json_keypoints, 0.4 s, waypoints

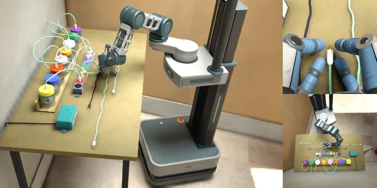R 476 -123 29, -21 -77 -60, -57 60 -57, 30, tips 0 -24 158, 25 0 157, 0 25 158, -25 0 157. Base. Camera 734 1453 1049, -23 -76 -61, -97 24 6
{"arm": {"points": [502.1, -29.8, 100.8, 490.6, -137.5, 43.3, 462.0, -107.7, 15.0], "thumb": [0.0, -24.3, 157.7], "index": [24.7, 0.0, 157.4], "middle": [0.0, 24.7, 157.7], "ring": [-24.7, 0.0, 157.4]}, "base": [0.0, 0.0, 0.000]}

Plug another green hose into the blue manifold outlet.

{"arm": {"points": [502.3, -30.2, 95.3, 491.1, -137.7, 37.5, 462.3, -107.5, 9.0], "thumb": [0.0, -24.1, 158.0], "index": [24.5, 0.0, 158.0], "ring": [-25.0, 0.0, 157.9]}, "base": [-0.1, 0.0, 0.000]}
